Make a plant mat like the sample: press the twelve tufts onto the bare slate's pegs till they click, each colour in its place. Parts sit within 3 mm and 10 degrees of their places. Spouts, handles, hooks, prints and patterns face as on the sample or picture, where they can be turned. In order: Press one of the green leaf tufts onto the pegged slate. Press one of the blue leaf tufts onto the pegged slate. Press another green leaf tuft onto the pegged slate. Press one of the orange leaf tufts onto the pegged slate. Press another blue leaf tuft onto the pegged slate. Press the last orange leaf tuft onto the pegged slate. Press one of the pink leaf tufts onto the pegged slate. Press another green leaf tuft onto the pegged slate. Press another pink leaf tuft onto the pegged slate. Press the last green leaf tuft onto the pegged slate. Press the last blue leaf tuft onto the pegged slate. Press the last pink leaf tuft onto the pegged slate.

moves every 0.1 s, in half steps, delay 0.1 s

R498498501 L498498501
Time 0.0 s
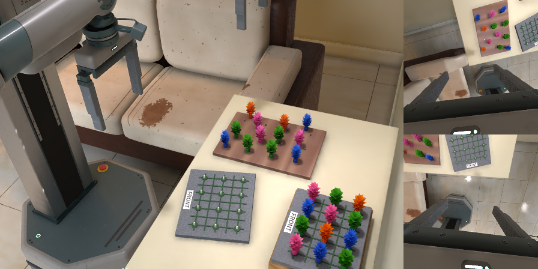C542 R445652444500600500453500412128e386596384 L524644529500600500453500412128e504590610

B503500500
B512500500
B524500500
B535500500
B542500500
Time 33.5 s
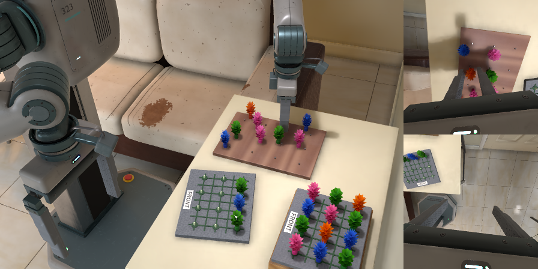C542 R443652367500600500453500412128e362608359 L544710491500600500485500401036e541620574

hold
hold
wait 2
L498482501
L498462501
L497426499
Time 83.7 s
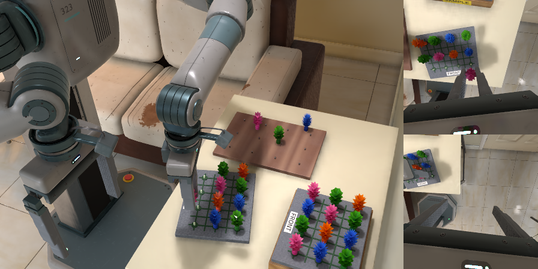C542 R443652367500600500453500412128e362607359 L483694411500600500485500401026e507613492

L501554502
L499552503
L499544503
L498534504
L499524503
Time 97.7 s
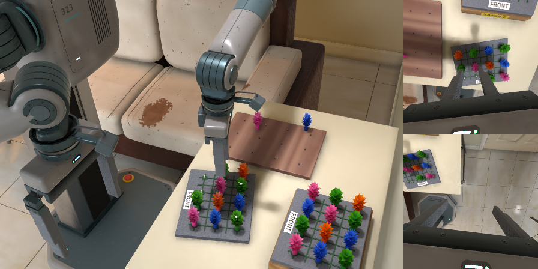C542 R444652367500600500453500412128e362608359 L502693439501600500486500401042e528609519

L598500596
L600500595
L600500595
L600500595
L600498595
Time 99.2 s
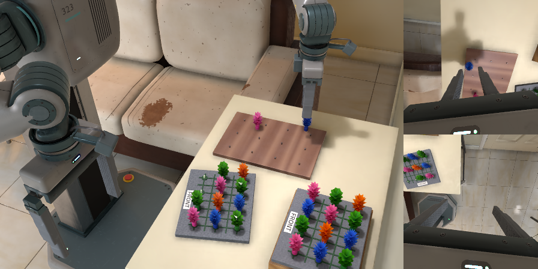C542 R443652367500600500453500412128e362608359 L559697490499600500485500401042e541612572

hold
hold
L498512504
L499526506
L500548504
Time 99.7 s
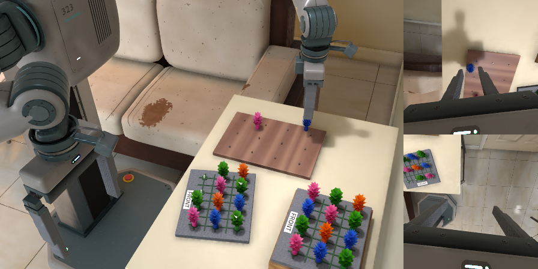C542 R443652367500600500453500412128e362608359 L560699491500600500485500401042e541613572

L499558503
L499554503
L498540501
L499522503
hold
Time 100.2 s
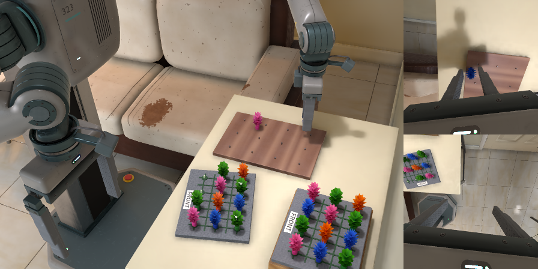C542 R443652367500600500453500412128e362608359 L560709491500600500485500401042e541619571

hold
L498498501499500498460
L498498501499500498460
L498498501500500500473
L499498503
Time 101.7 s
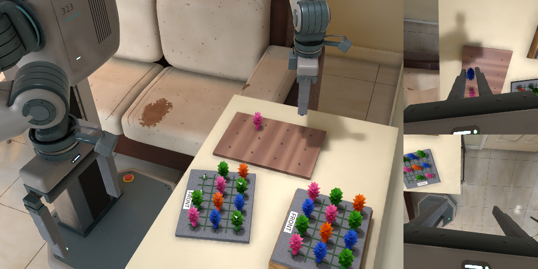C542 R443652367500600500453500412128e362608359 L553692486500600500486500401026e541609570

L388492417
L386498416
L386498416
L386498416e483496402
L386498416e478496398
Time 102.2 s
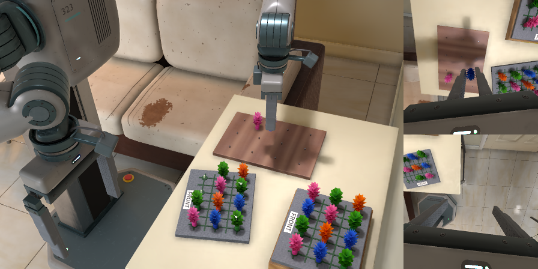C542 R443652367500600500453500412128e362608359 L530690468500600501486501401026e539607553

L386498416e474494398
L386498416
L386498416
L388500417
L391500420
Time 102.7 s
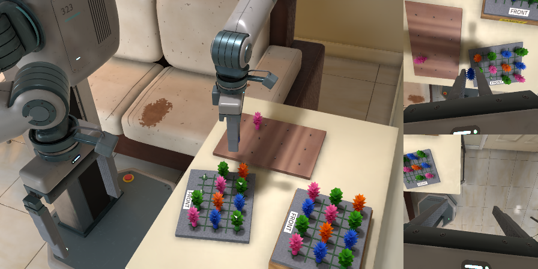C542 R443652367500600500453500412128e362608359 L506690450500600501486501401026e533606531

L403504429
L418508441
L441516459
L463518476
L482514490
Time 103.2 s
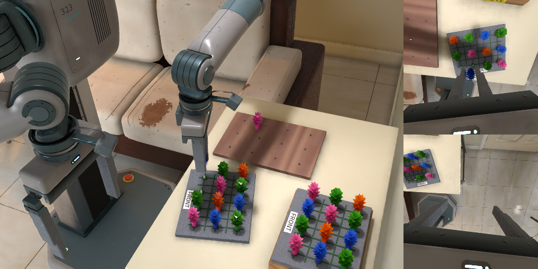C542 R443652367500600500453500412128e362608359 L488692437500600501486501401026e524608513

hold
hold
hold
L498512501
L498528501
L499546503
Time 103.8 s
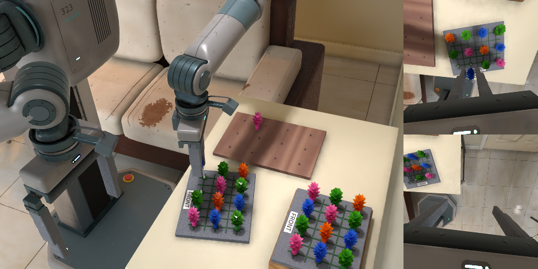C542 R443652367500600500453500412128e362608359 L486694436500600500485500401026e523609511

L499552503
L499552503
L499544503
L498534501
L498524501
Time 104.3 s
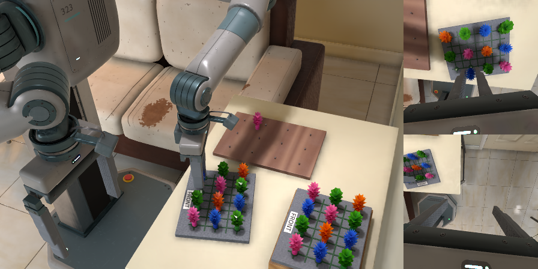C542 R443652367500600500453500412128e362608359 L486704436500600501485501401026e522616510

L499518503
L499516503
L499516503
L499516503
L499516503
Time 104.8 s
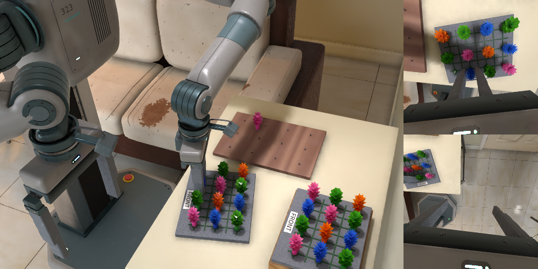C542 R443652367500600500453500412128e362608359 L486709436500600500485500401026e522619509

L499522503
L499528503
L499532503
L499534503
hold
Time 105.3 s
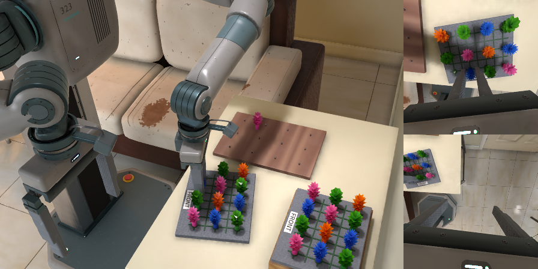C542 R443652368500600500453500412128e362608359 L486709436500600500485500401026e522619509

hold
L499538503
L499542503
hold
hold
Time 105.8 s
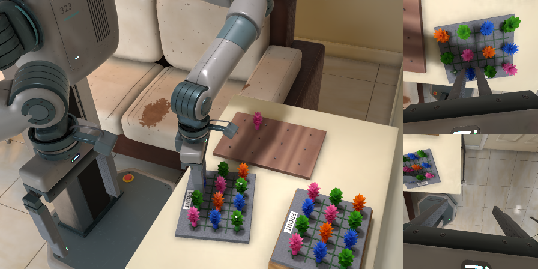C542 R443652368500600500453500412128e362608359 L486709436500600500485500401026e522620509

hold
L499520503e500508500
L499504503498500501510e502498503
L499500503e502496503
Le502492503
hold
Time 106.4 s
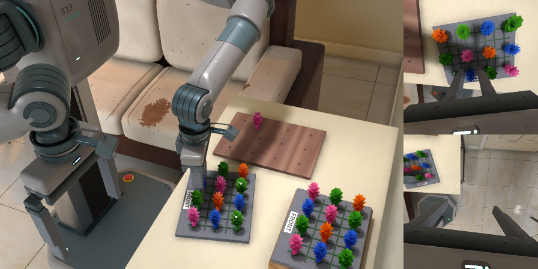C542 R444653367500600500453500412128e362608359 L486711435500600501485501401036e522620509

L496490505
L498480504
L501462502
L505430508
L511408521500500500506
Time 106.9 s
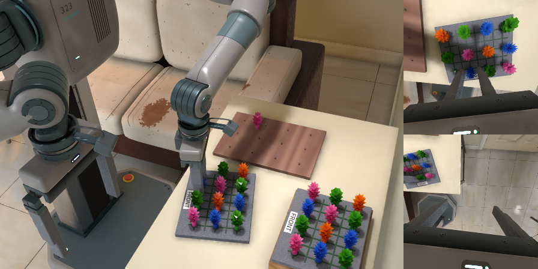C542 R443652367500600500453500412128e362607359 L486707436500600500485500401036e522617510

L531418554
L552444586
L569476610
L578490621
L578498624
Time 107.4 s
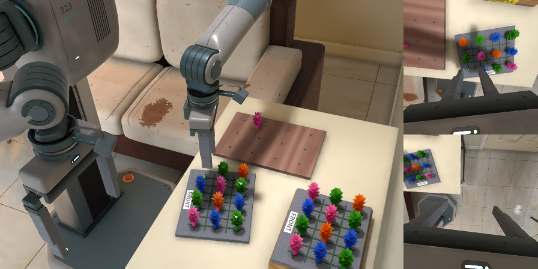C542 R443652367500600500453500412128e362607359 L494693447500600499485499401042e530608523

L578500624e539494626
L575500623e533490631
L575498623
L576498620
L575502619
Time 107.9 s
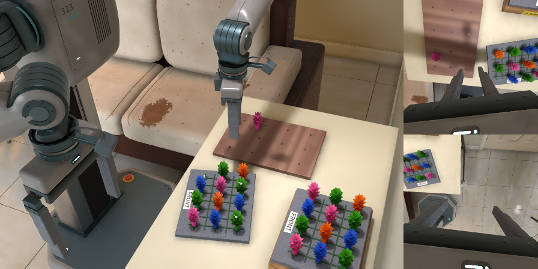C542 R443652367500600500453500412128e362608359 L511693472500600499485499401042e539606551

L567508607
L554514589
L537520562
L521524537
L509518518
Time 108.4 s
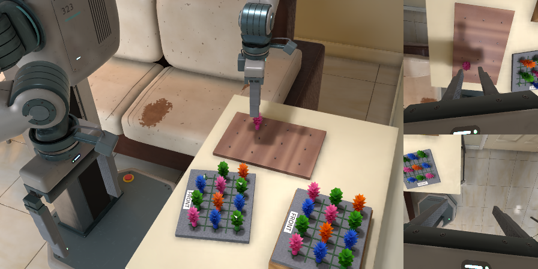C542 R443652367500600500453500412128e362608359 L524695493500600499485499401042e541608574

hold
hold
hold
L499512503
L499526503
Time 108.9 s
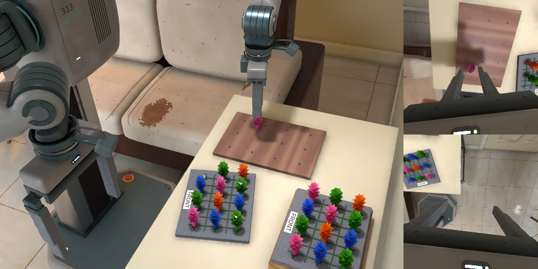C542 R443652367500600500453500412128e362608359 L526698495500600500485500401042e541610576

L499548503e501524487
L499558503
L499554503
L499540503
L499522503
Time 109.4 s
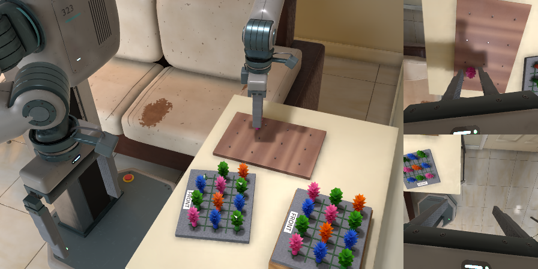C542 R443652367500600500453500412128e362608359 L526708495500600500485500401042e541614575

hold
hold
L498500501500500500460
L498498501500500500460
L498498501500500500474
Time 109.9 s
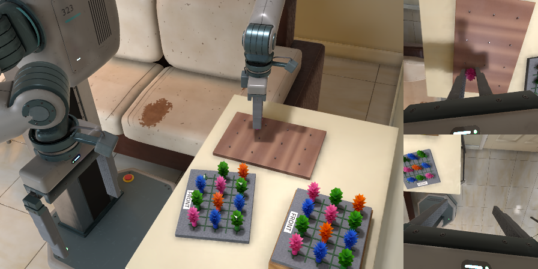C542 R443652367500600500453500412128e362608359 L526710495500600500485500401026e541616574

hold
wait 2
L499484503
L499468503
L499436503
L496412498
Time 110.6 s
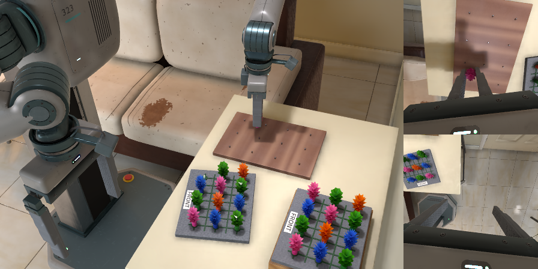C542 R443652367500600500453500412128e362608359 L526707495500600500485500401026e541615574

L479404478
L460414455e498448452
L440442427e498464414
L426470409e496478392
L418490400e491494376
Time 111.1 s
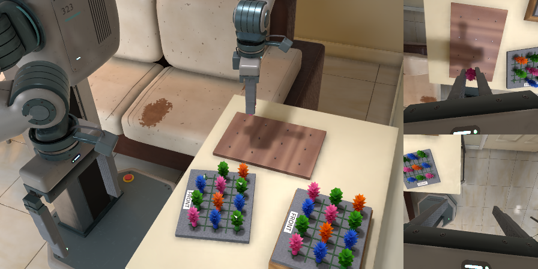C542 R443652367500600500453500412128e362608359 L519690486500600500485500401026e540605569

L417498398e485500375
L417498398e480502378
L418498400e474502379
L418498400
L421500405
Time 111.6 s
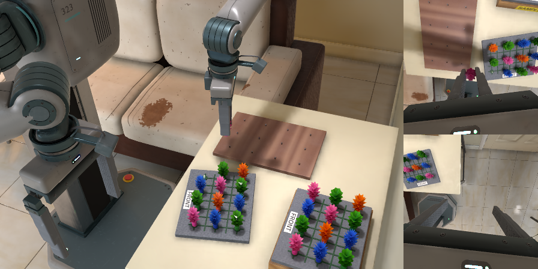C542 R443652367500600500453500412128e362608359 L502690465500600501486501401026e537604542

L431506416
L443512432
L460516455
L477518474
L489512490
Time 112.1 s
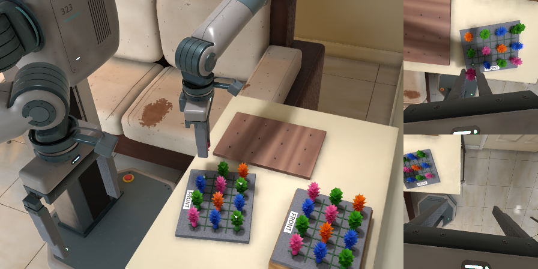C542 R443652367500600500453500412128e362608359 L489692449500600501485501401026e529606522

hold
L498500501
hold
hold
L499512503
L499528503
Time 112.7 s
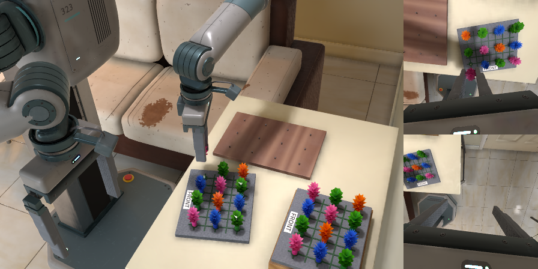C542 R443652367500600500453500412128e362608359 L488694448500600500485500401026e528607521

L499546503
L499554503
L499552503
L499544503
L499534503
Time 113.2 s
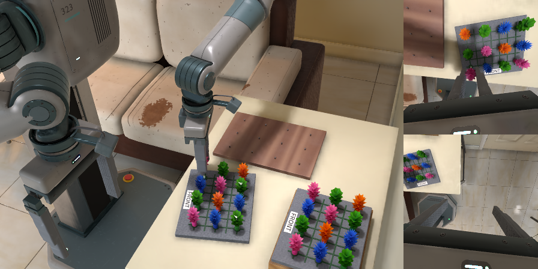C542 R443652367500600500453500412128e362608359 L488703448500600500485500401026e528613520

L499524503
L498518501
L498516501
L499514503
L499516503
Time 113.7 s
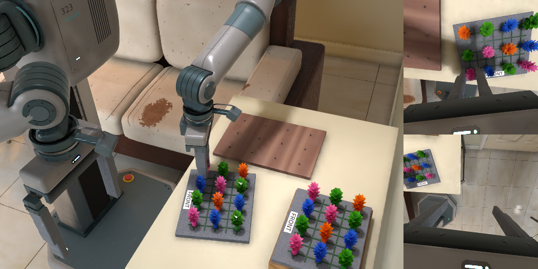C542 R443652367500600500453500412128e362608359 L488709448500600500485500401026e528617519

L499516503
L499522503
L499528503
L499534503
hold
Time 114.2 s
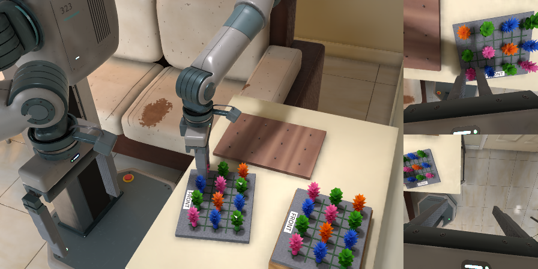C542 R443652368500600500453500412128e362608359 L488709448500600500485500401026e528618519

hold
hold
L500538504
L500542504
hold
L499542503
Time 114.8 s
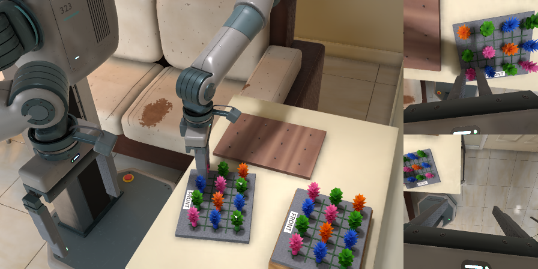C542 R443652368500600500453500412128e362608359 L488709448500600500485500401026e528618519

hold
hold
L499522503e499506498
L499504503500500500510
L499500503
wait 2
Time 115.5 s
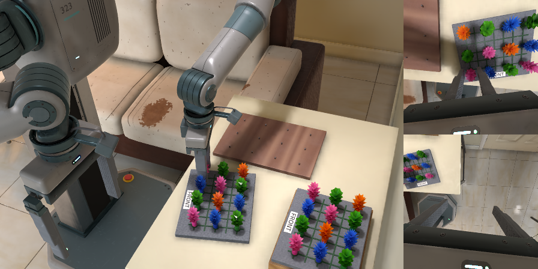C542 R444653367500600500453500412128e362607359 L488710448500600501485501401036e528618519

L496490505
L498482504
L499466503
L501438502
L500410504
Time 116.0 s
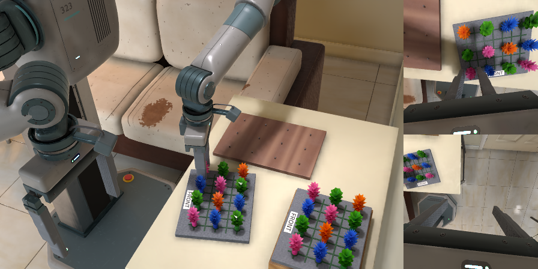C542 R443652367500600500453500412128e362607359 L488707448500600500485500401036e528616519

L501388509
L500376519500500500534
L501380535
L502390553
L505408561e511440555
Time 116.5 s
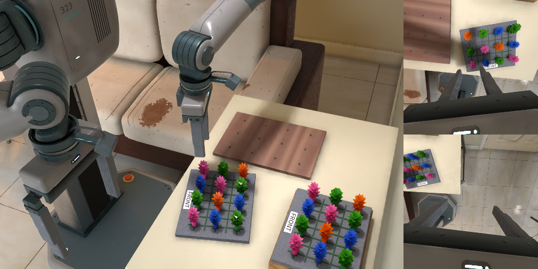C542 R443652367500600500453500412128e362607359 L488686450500600500485500401066e529602523

L506426558e510450553
L503448546500500500500
L501466532
L500482519
hold
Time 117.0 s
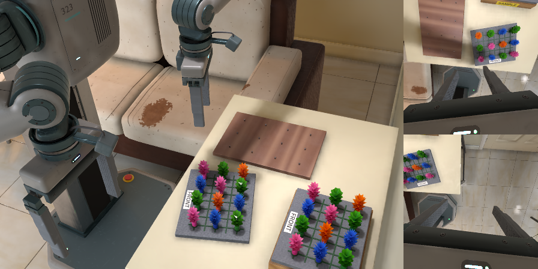C542 R443652367500600500453500412128e362608359 L489671461500600500485500401070e531592534

hold
hold
hold
hold
hold
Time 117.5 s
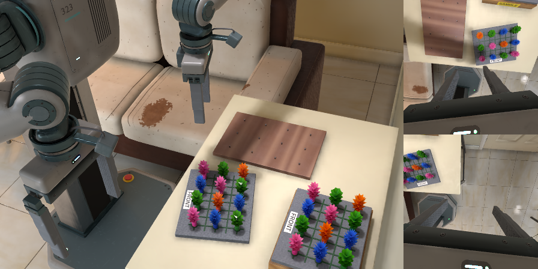C542 R443652367500600500453500412128e362608359 L490670461500600500485500401070e532591535

hold
hold
hold
hold
hold
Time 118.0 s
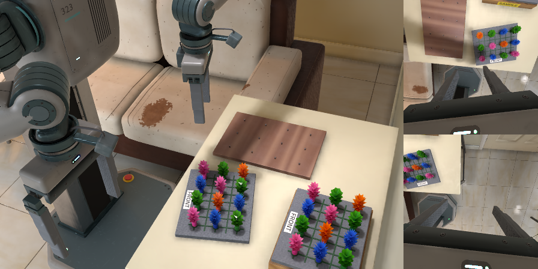C542 R443652367500600500453500412128e362608359 L490670461500600500485500401070e532591534

done
